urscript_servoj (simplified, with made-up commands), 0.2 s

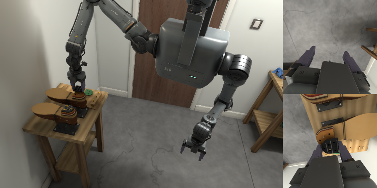R joints 1 128 -56 121 -28 11 95, 207 -582 206, 0 0 -100, 20 -98 0, 55. L joints -27 7 -13 132 0 -104 15, 260 188 78, 0 0 -100, 0 -100 0, 94. Torso joints 463. Base. Camera 956 88 1014, -72 -24 -65, -39 92 9
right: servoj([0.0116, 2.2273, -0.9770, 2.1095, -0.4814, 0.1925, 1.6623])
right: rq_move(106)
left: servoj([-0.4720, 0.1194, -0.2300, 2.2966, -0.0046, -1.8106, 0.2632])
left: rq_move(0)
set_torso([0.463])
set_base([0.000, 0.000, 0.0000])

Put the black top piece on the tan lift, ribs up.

right: servoj([-0.0078, 2.2038, -0.9092, 2.1140, -0.5198, 0.1813, 1.6850])
right: rq_move(132)
left: servoj([-0.4733, 0.1187, -0.2296, 2.2968, -0.0043, -1.8101, 0.2622])
set_base([0.000, 0.000, -0.0002])
